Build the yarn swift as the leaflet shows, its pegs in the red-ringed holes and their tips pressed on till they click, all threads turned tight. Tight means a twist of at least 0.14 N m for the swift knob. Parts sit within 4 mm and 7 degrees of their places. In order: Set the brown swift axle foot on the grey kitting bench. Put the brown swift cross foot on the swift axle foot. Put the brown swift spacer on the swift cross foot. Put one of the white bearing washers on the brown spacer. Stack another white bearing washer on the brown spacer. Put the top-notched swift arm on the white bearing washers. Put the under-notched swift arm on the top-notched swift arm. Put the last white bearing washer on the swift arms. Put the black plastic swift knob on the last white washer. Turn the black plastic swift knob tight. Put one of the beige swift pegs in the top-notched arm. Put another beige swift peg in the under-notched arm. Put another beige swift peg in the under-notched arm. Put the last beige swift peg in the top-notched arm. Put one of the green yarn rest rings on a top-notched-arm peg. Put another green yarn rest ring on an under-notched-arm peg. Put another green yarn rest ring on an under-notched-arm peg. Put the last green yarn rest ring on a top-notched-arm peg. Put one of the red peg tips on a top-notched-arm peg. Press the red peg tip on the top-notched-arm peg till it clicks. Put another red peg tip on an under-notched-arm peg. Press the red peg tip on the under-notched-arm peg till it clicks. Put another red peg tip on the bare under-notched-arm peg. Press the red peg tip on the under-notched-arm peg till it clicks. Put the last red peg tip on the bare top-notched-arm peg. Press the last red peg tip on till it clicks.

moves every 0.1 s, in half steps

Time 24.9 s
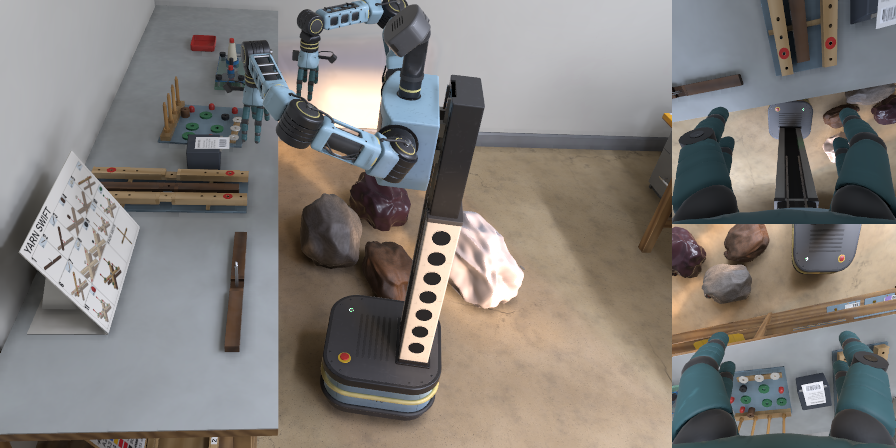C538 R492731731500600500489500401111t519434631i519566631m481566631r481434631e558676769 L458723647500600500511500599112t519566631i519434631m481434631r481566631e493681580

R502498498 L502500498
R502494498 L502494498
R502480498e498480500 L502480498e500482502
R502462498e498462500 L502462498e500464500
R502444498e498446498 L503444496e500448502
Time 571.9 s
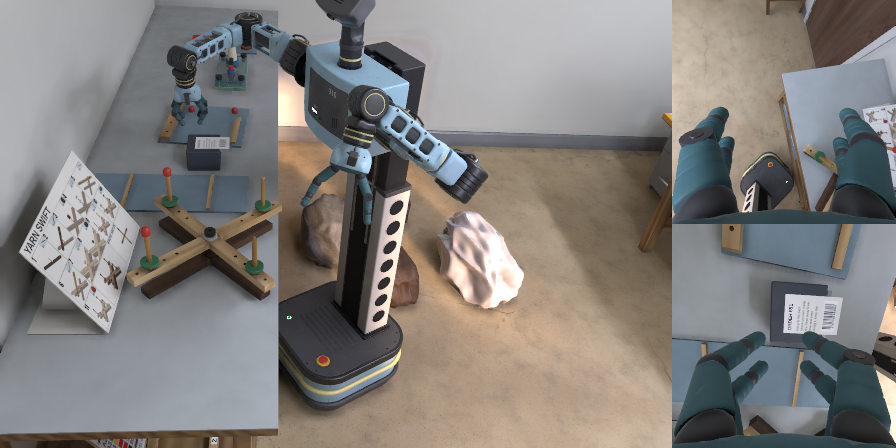C538 R401751703503598518599494516037t519473631i519526631m481526631r481473631e441694755 L516689509479588457402484514112t519566631i519434631m481434631r481566631e586688545

R558536589511550496500
R563536584511550496500e571532543
R564534580509550496500e574524539
R566536580509548496500e575510535
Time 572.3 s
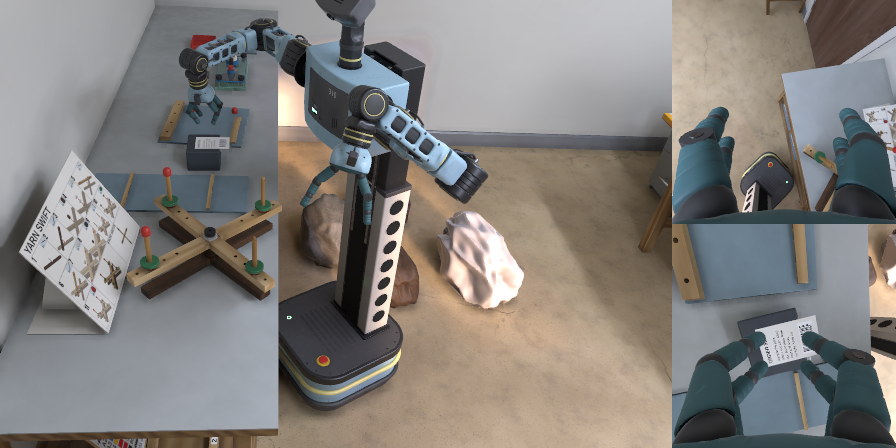C538 R411757716510597521599492487037t519473631i519526631m481526631r481473631e453700762 L516689509479588457402484514112t519566631i519434631m481434631r481566631e586688545

R564534580511548496500e573506531
R565534582511548496500e578492530
R564534586511548496500
R566536597511548496500
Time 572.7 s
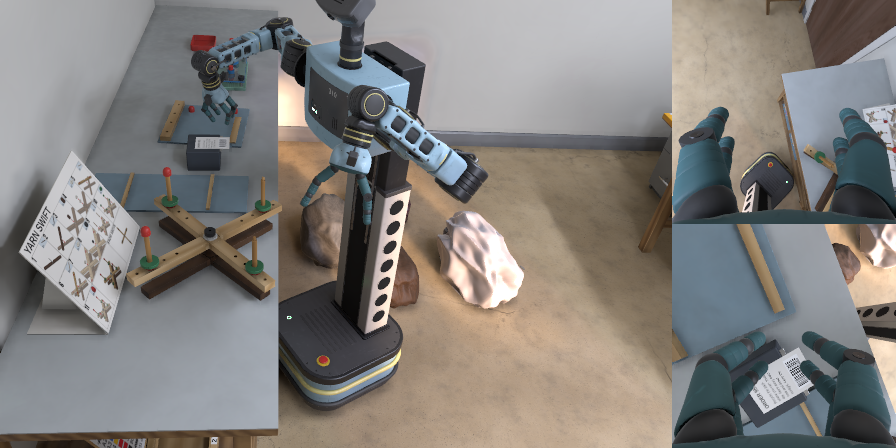C538 R422763730518596522591492460037t519473631i519526631m481526631r481473631e467700768 L515689509479588457402484514112t519566631i519434631m481434631r481566631e586688545

R566536607513548496500
R567536615513544496500
R564536621515540499500
R561534624515536497500
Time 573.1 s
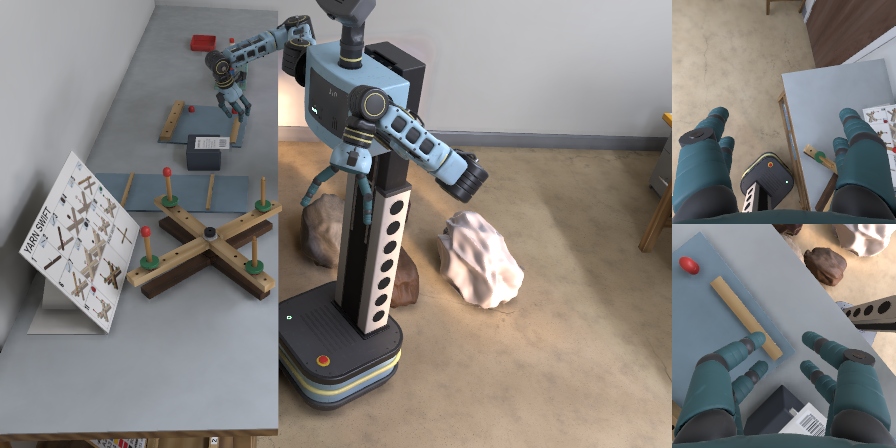C538 R433769749526594523578494438037t519473631i519526631m481526631r481473631e482698770 L516689509479588457402484514112t519566631i519434631m481434631r481566631e586688545

R556534627515534497500
R554532627515532497500e549464500
R552534620515528499500e531458498
R541538594513522498500e516474499
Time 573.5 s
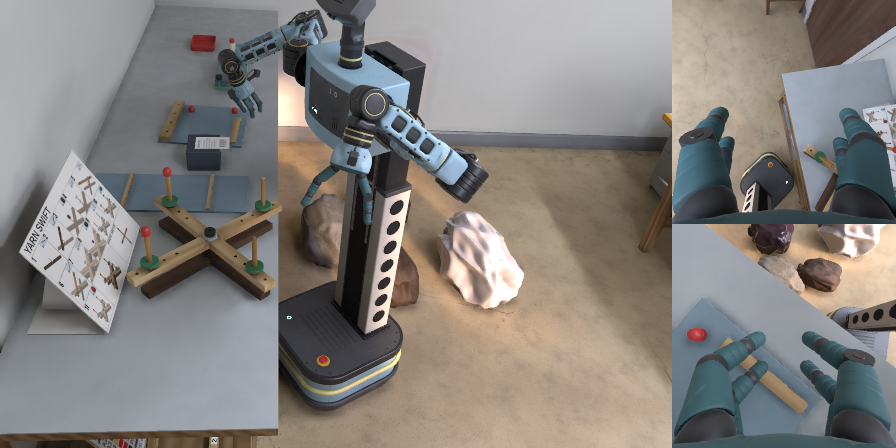C538 R442774769532591525566498425037t519473631i519526631m481526631r481473631e492693770 L516689509479588457402484514112t519566631i519434631m481434631r481566631e586688545

R526542562508514500500e502490500
R512532531
hold
R501506504
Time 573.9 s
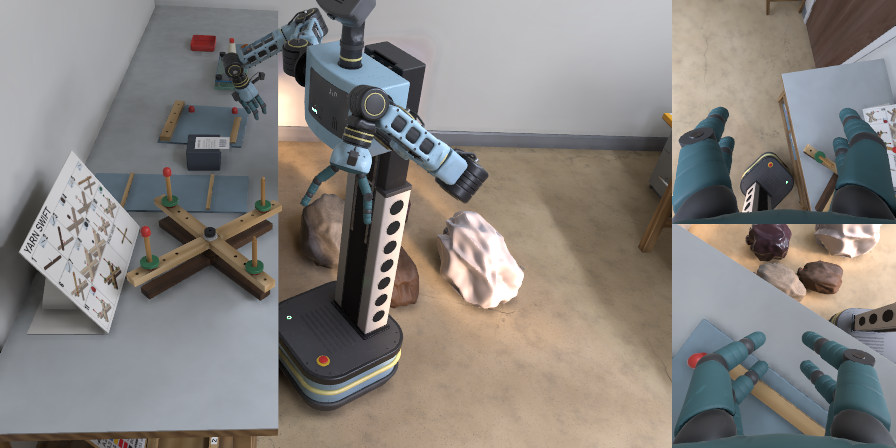C538 R444779775533591526562500422037t519473631i519526631m481526631r481473631e492692770 L516689509479588457402484514112t519566631i519434631m481434631r481566631e586688545

hold
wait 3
R500500498
R499500496
hold
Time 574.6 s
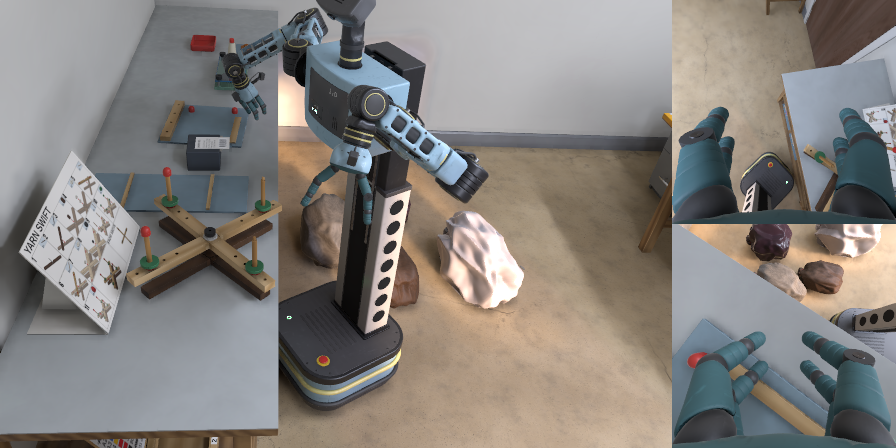C538 R444779775533591526562500422037t519473631i519526631m481526631r481473631e492692770 L516689509479588457402484514112t519566631i519434631m481434631r481566631e586688545

hold
hold
hold
B498496500
B492486501
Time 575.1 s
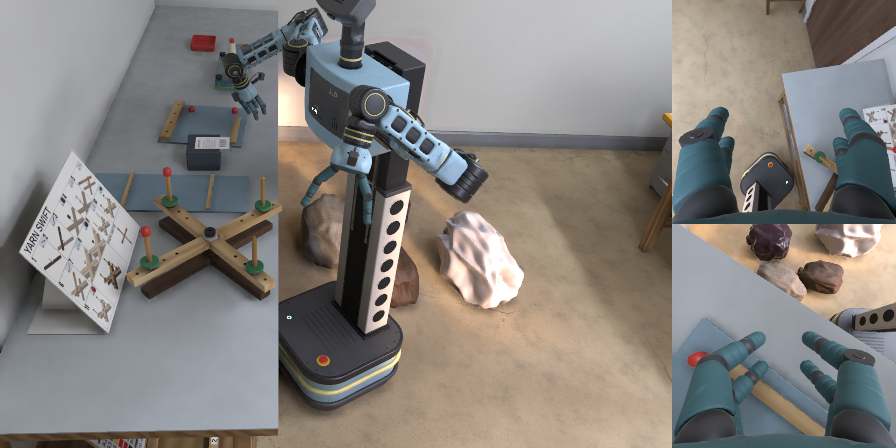C538 R444779775533591526562500422037t519473631i519526631m481526631r481473631e491692771 L516689509479588457402484514112t519566631i519434631m481434631r481566631e586688545

B485472501
B479461502
B477456502
B478458502
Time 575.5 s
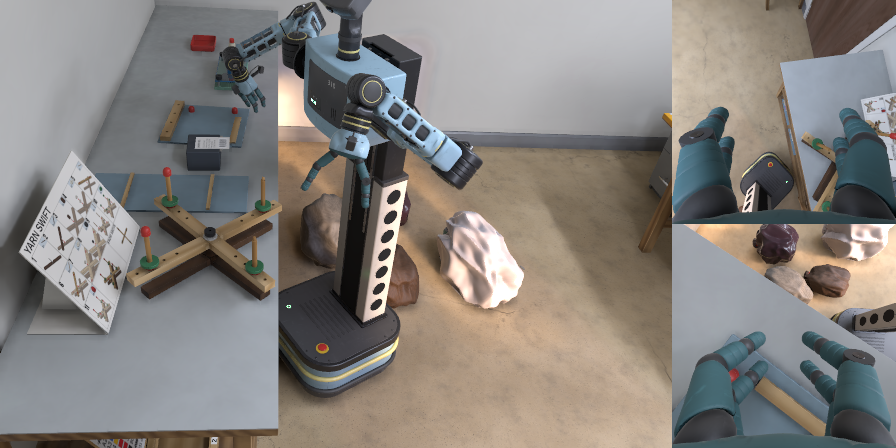C538 R441779792533591526563500422037t519473631i519526631m481526631r481473631e489692787 L515689527479588456402484514112t519566631i519434631m481434631r481566631e584688563

B482467501
B490481501
hold
hold
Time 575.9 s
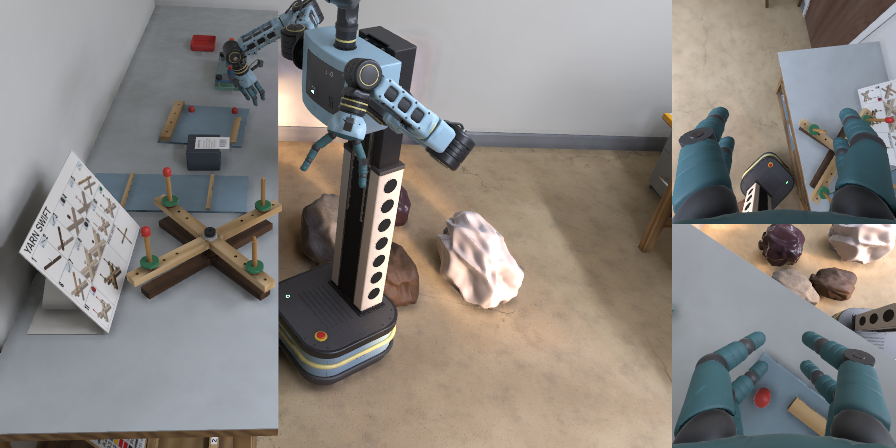C538 R440780804533591526563500422037t519473631i519526631m481526631r481473631e488692798 L514688539479587456402484513112t519566631i519434631m481434631r481566631e584689574

hold
hold
hold
hold
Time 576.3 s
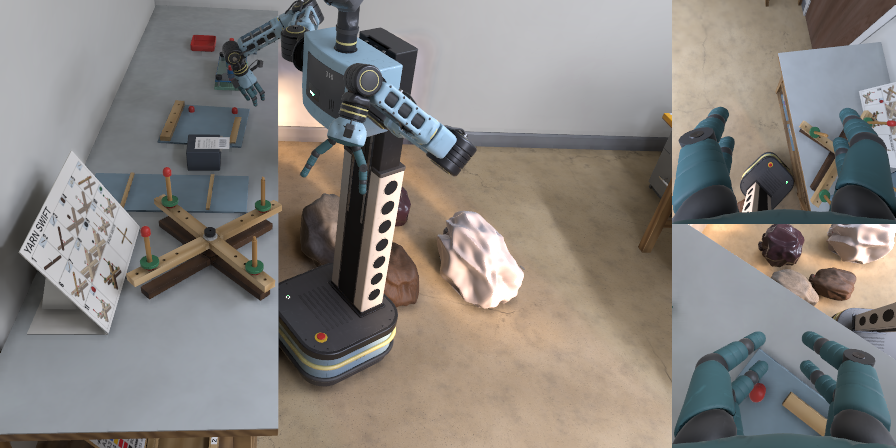C538 R440779802533591527563500422037t519473631i519526631m481526631r481473631e487692798 L514689537480588456402484513112t519566631i519434631m481434631r481566631e583688573

hold
hold
hold
hold
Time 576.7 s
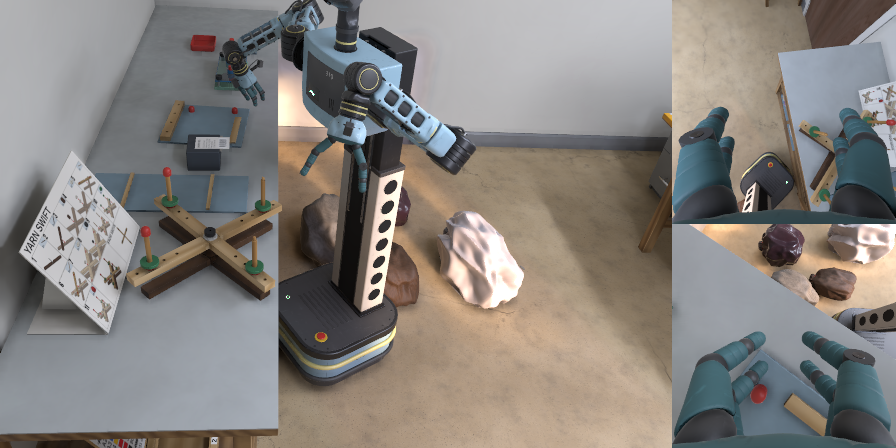C538 R440779802533591527563500422037t519473631i519526631m481526631r481473631e487692798 L514689537480588456402484513112t519566631i519434631m481434631r481566631e583688573

hold
hold
R478498500
R455494499
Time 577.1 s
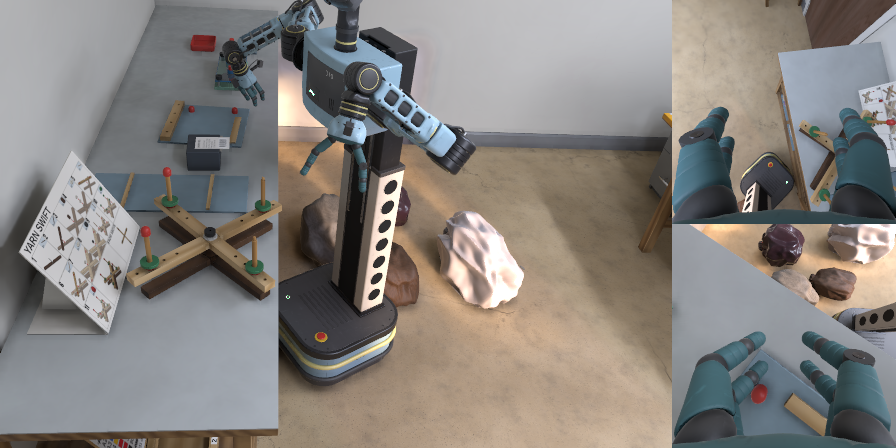C538 R439779802533591526563500422037t519473631i519526631m481526631r481473631e487692798 L514689537479588456402484513112t519566631i519434631m481434631r481566631e583688573

R429492498
R417492498
R427500498e438518496
R447508498
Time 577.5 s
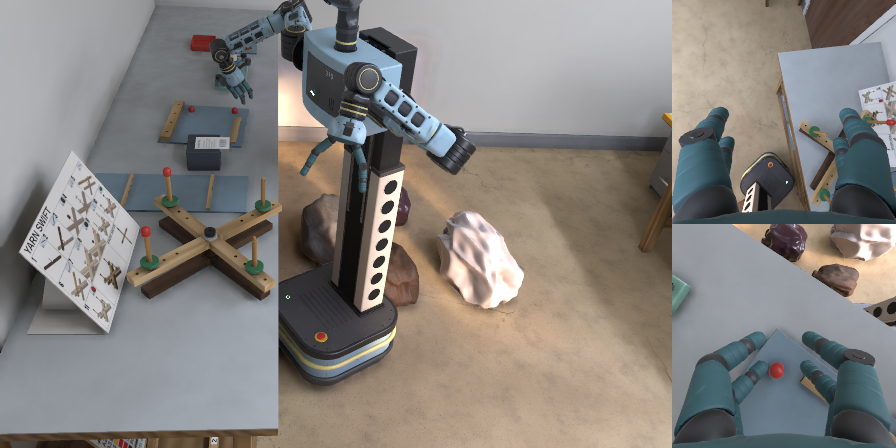C538 R427778802533591526563500422037t519473631i519526631m481526631r481473631e476694798 L514689537480588456402484513112t519566631i519434631m481434631r481566631e583688573

R472508498
hold
hold
R500500500
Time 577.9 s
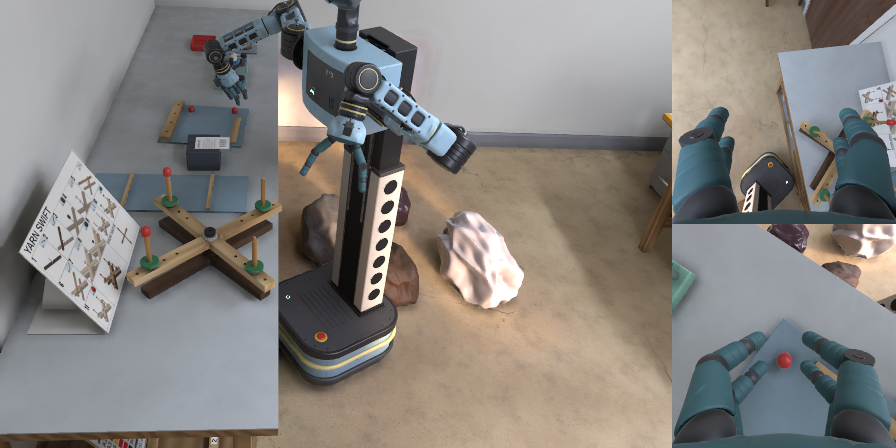C538 R423779802533591527563500422037t519473631i519526631m481526631r481473631e473695797 L514689537480588456402484513112t519566631i519434631m481434631r481566631e584688573

hold
hold
R502518500500502500500
R504534501
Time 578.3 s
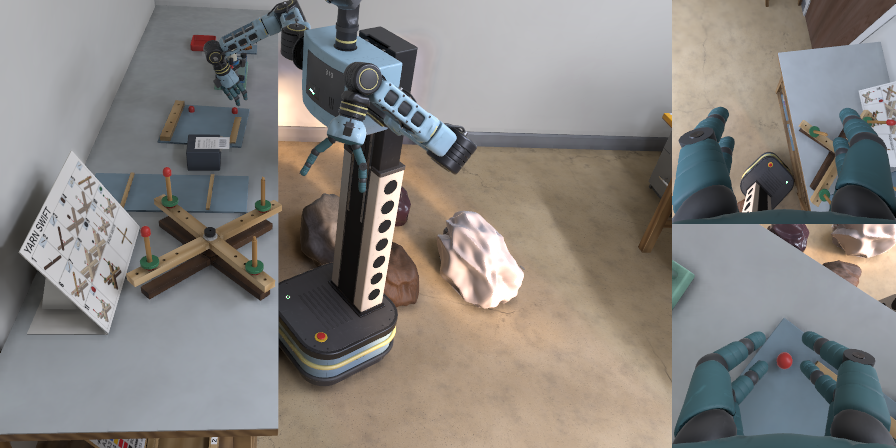C538 R423781802533591526562500422037t519473631i519526631m481526631r481473631e472696797 L514689537480588456402484513112t519566631i519434631m481434631r481566631e584688573

R504546501
R502544502
R502536500
R502526500t500506500i500495500m500495500r500506500
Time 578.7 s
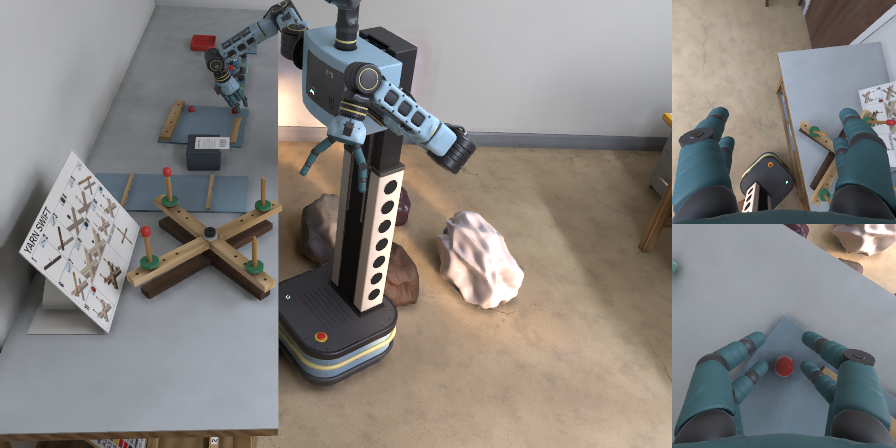C538 R423788802533591526562500422037t519473631i519526631m481526631r481474631e469696797 L514689537480588456402484513112t519566631i519434631m481434631r481566631e584688573

R500516500
R502510500t500506500i500495500m500495500
Rt500506500i500495500m500495500r500506500
R502502500t500506500i500495500m500495500r500506500
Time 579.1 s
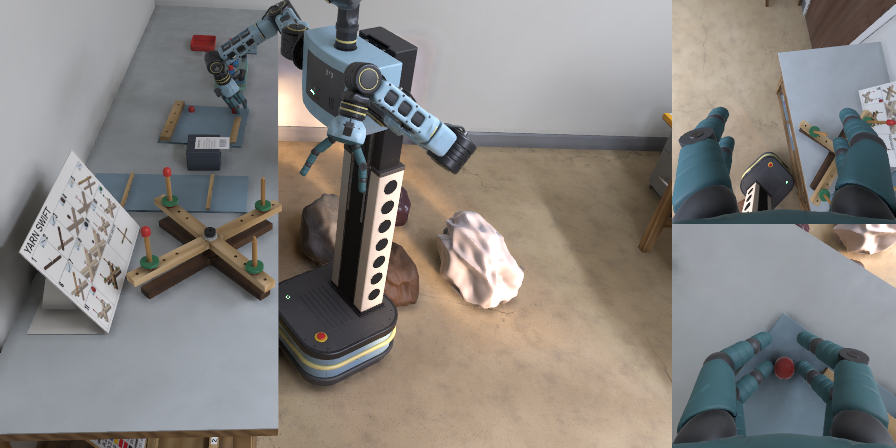C538 R423790802533591526562500422023t519481631i519521631m481521631r481480631e467697796 L514689537480588456402484513112t519566631i519434631m481434631r481566631e584688573

Rt500506500i500495500m500495500r500506500
Rt500506500i500495500m500494500r500506500
Rt500506499i500495500m500500499r500501499
Rt500506499i500495500m500500499r500500499
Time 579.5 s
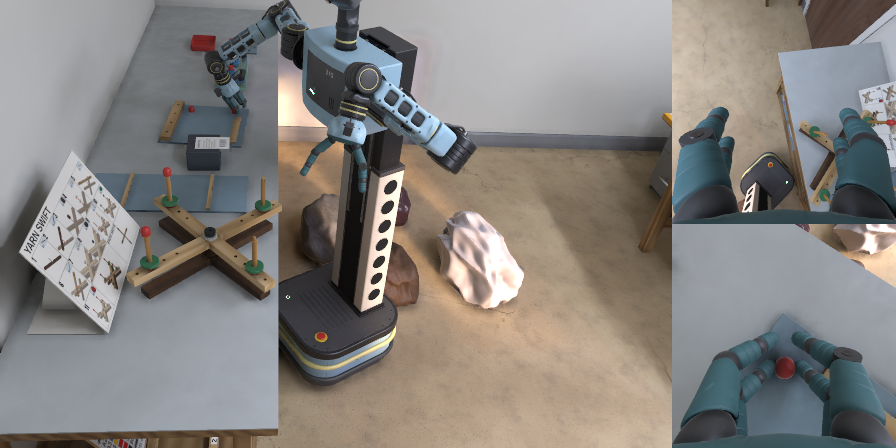C538 R423790802533591526562500422010t519489631i519515631m481520632r481482632e467697796 L514689537480588456402484513112t519566631i519434631m481434631r481566631e584688573

Rt500506500i500495500
Ri500495500
Rt500504500i500495500
Rt500503500i500495500
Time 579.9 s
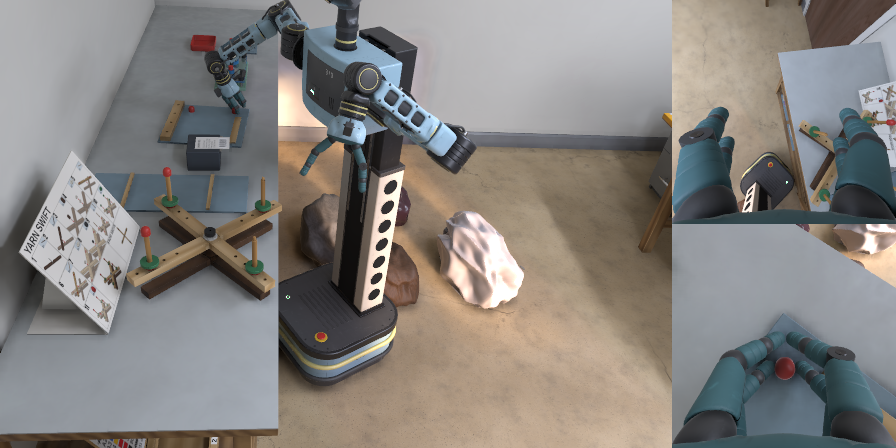C538 R423790802533591526562500422000t519494631i519510631m481520631r481482631e467697796 L514689537480588456402484513112t519566631i519434631m481434631r481566631e584688573

Ri500495500
Rt500501500i500497500
Rt500503498i500495497m500494498r500506498
Ri500496497
Rt500504498i500495497r500506498
Rm500495499
R502494500
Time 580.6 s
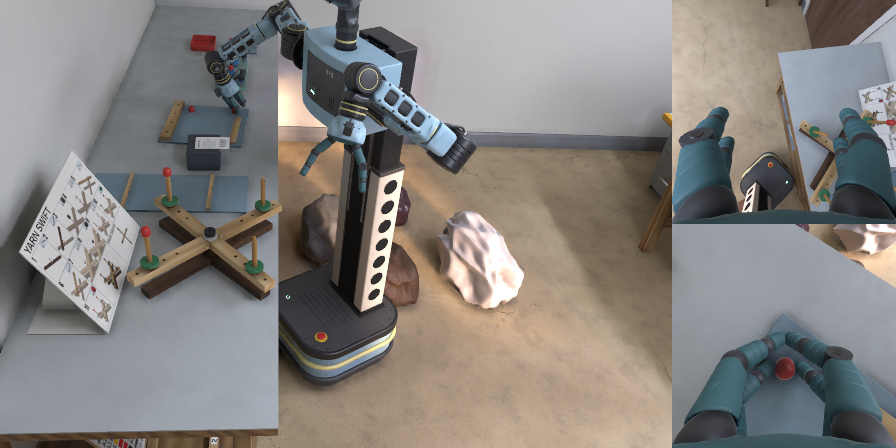C538 R423790802533591526562500422000t519495631i519508631m481519631r481483631e467697796 L514689537480588456402484513112t519566631i519434631m481434631r481566631e584688573

R502484500e510502502
R500466498e520498504
R499448494500498500500e526494505
R501434476500492500500e526488505
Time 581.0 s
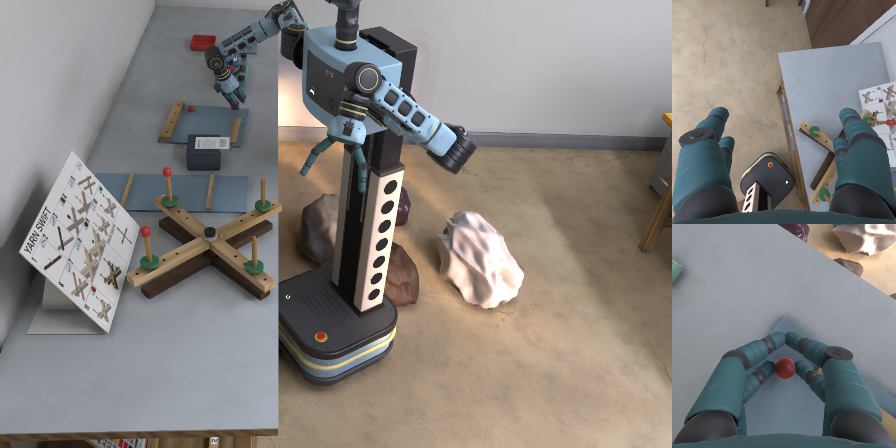C538 R423784801533591526563500422000t519495631i519508631m481519631r481483631e470696797 L514689537480588456402484513112t519566631i519434631m481434631r481566631e584688573

R502430449500486500500t500503499e524486505
R500434416500478500500i500496499e512490502
R499446390500470500500t500502499e492496498
R497456373500466498500e472498497
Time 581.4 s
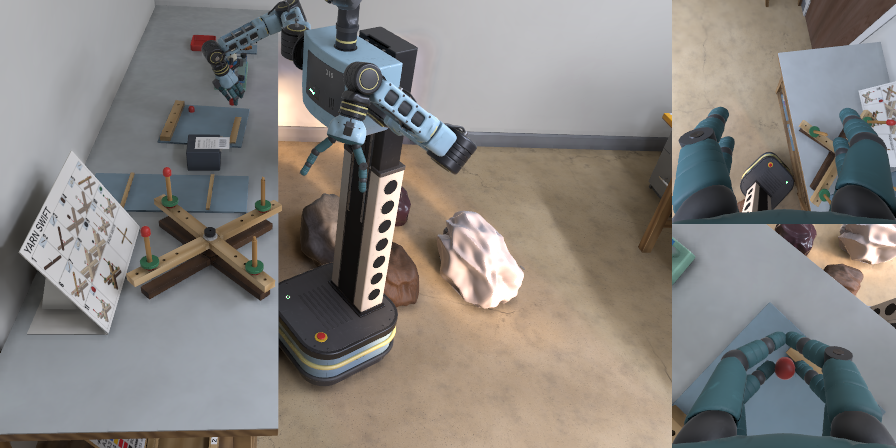C538 R423774788528591531572501431000t519495631i519508631m481519631r481483631e473694797 L514689537480588456402484513112t519566631i519434631m481434631r481566631e584688573

R496462365500462498500i500496498e454498493
R497464361498462498500e441504488
R499464361498462500500
R499464361498462500500
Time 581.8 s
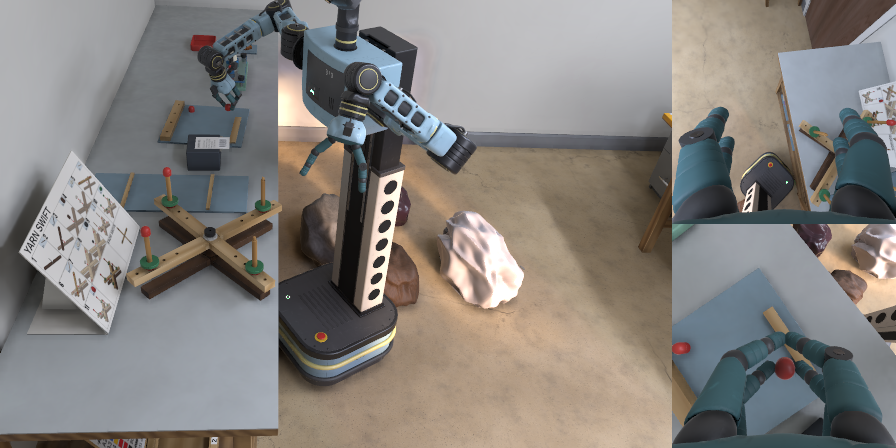C538 R422768765522591537586501448000t519495631i519508631m481519631r481483631e464695796 L514689537480588456402484513112t519566631i519434631m481434631r481566631e584688573

R499464361498462500500
R499464359498462498500
R499464359498462498500
R499466361498462500500
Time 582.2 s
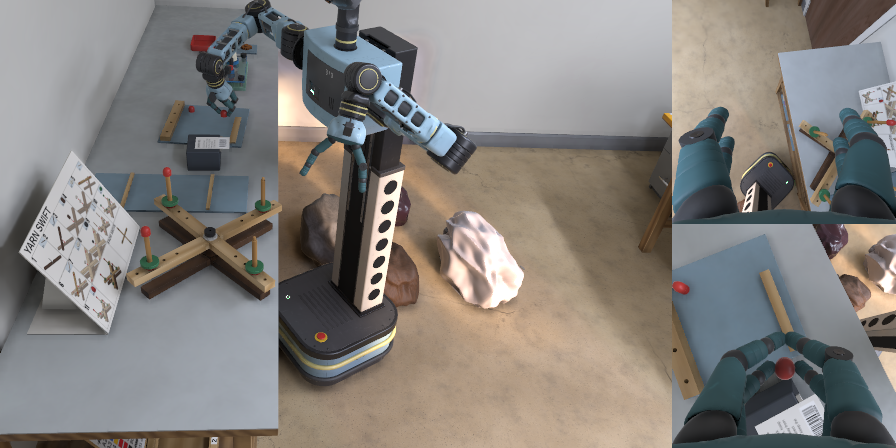C538 R421762742513590541595500468000t519495631i519508631m481519631r481483631e447694789 L514689537480588456402484513112t519566631i519434631m481434631r481566631e584688573

R499466361498462500500
R501464362498462500500
R501464362498462500500e397480384 Le500500498
R501464362498462500500
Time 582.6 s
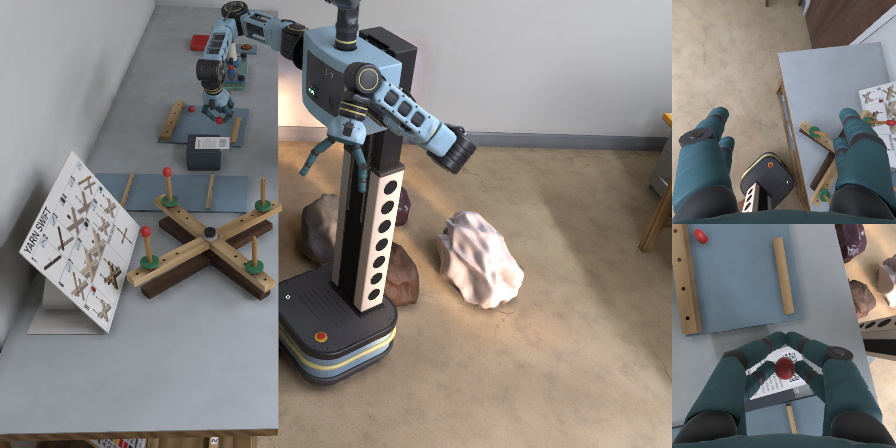C538 R420756719504590542599500489000t519495631i519508631m481519631r481483631e428692773 L514689537480588456402484513112t519566631i519434631m481434631r481566631e584688573

R499464361498462500500
R499464361498462500500
R501464362498460500500t500502499
R501464362498460500500e463460358
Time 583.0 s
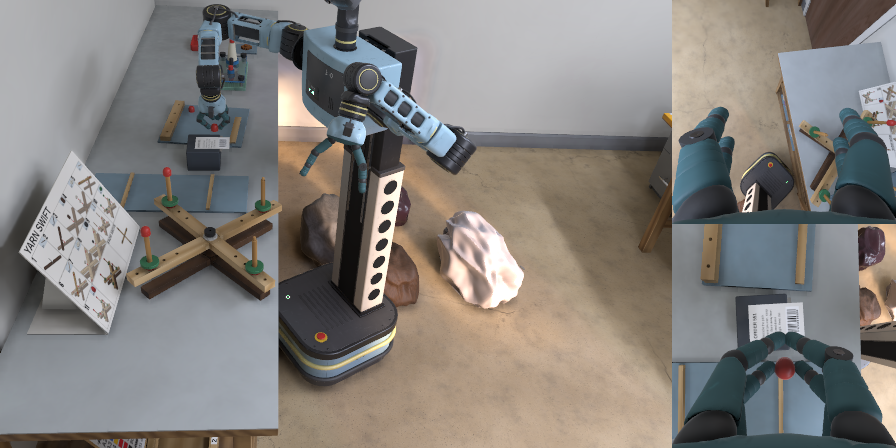C538 R419750696495590542599500511000t519495631i519508631m481519631r481483631e416689751 L514689537480588456402484513112t519566631i519434631m481434631r481566631e584688573

R501464362498460500500e478446355
R501464364498462500500e493438358
R499464363498462500500e504448364
R499464363498462500500e518450367
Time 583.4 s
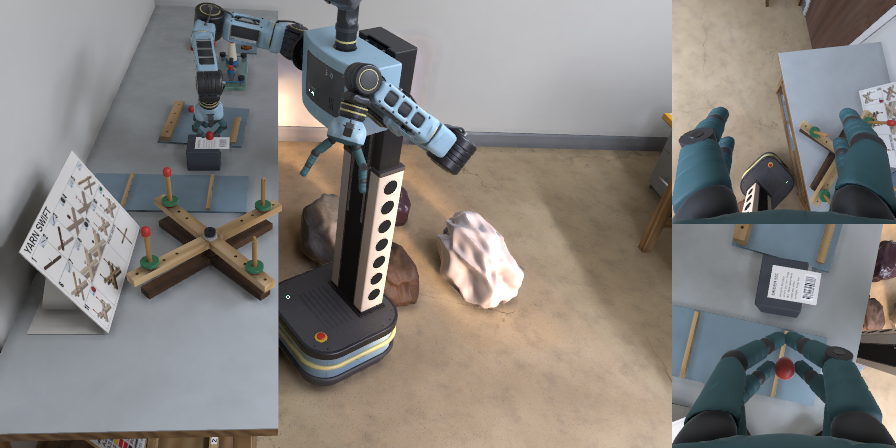C538 R418744674487590541595499533000t519495631i519508631m481519631r481483631e414680728 L514689537480588456402484513112t519566631i519434631m481434631r481566631e584688573

R499462363498462502500e527458373
R499464363498460502500
R499462363498460502500
R499464363498460502500i500497499
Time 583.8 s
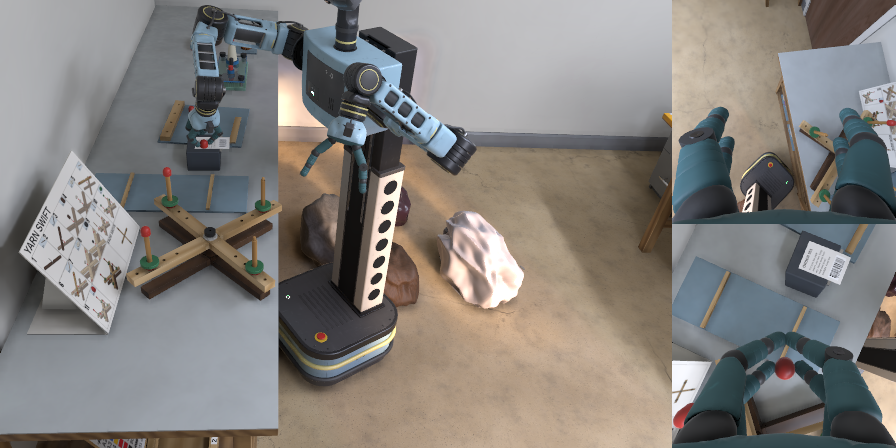C538 R417738651478590537585499552000t519495631i519508631m481519631r481483631e418675708 L514689537480588456402484513112t519566631i519434631m481434631r481566631e584688573

R500464365498460502500
R500466367498462502500
R499472369498462500500i500497498
R499488390498468500500
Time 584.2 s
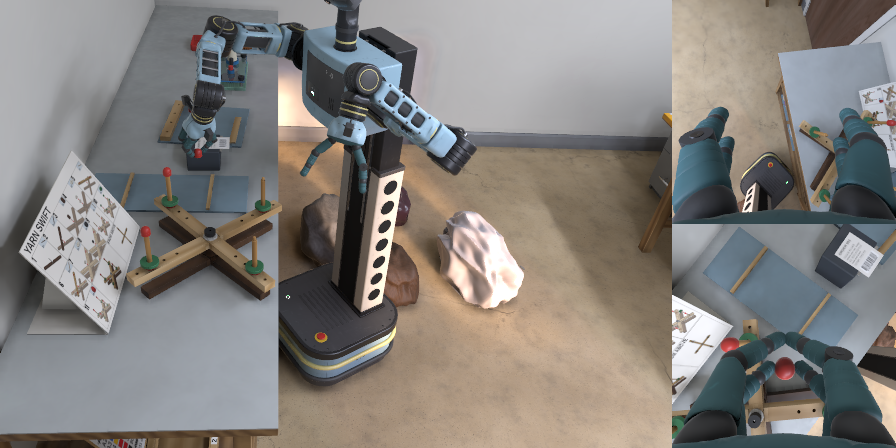C538 R417733628471590532572498569000t519495631i519508631m481519631r481483631e428675689 L514689537480588456402484513112t519566631i519434631m481434631r481566631e584688573

R501514423498476502500
R500528457
R499524484
hold
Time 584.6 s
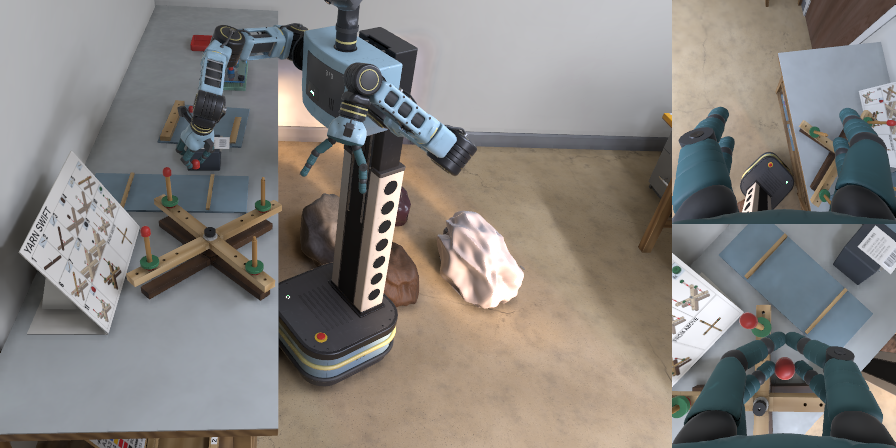C538 R416737620469590529567499575000t519495630i519508630m481519631r481483631e434678681 L514689537480588456402484513112t519566631i519434631m481434631r481566631e584688573

hold
R502500502498498500500
hold
hold
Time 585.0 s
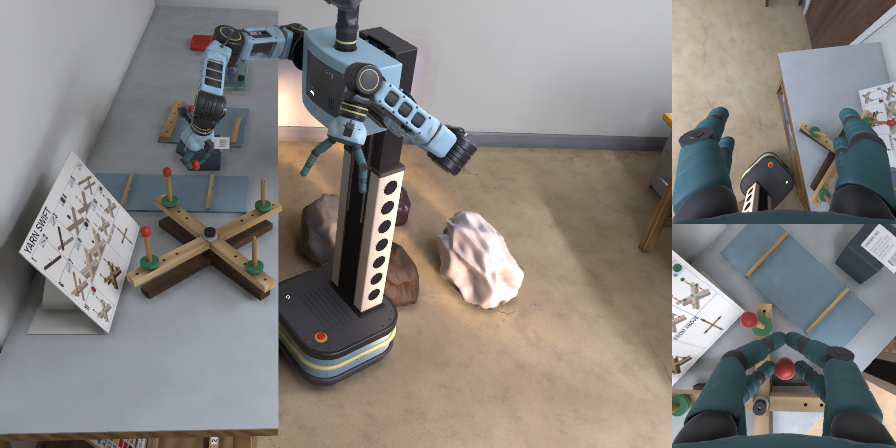C538 R416737620468591528566500575000t519495630i519508630m481519631r481483631e434679681 L514689537479588456402484513112t519566631i519434631m481434631r481566631e584688573

hold
B501504504
B502513513
B503526526
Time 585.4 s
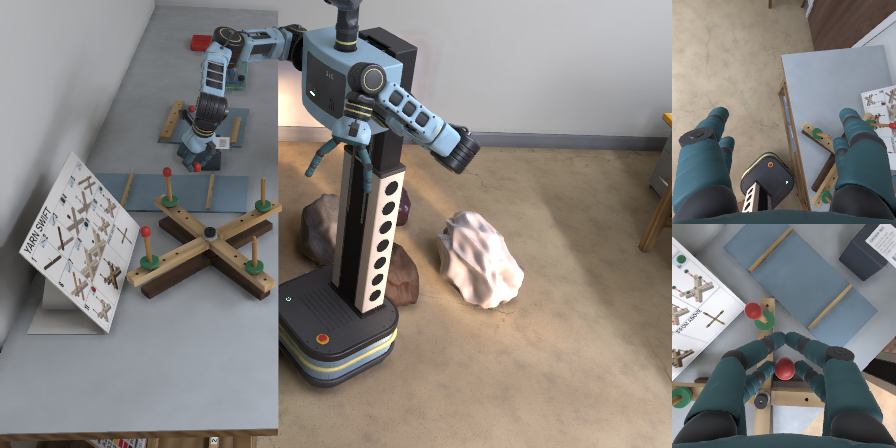C538 R419737615468591527564500577000t519495630i519508630m481519631r481483631e435679678 L518688535481588455402484511112t519566631i519434631m481434631r481566631e587688572

B504537537
B506545545
B506548548
B505548548
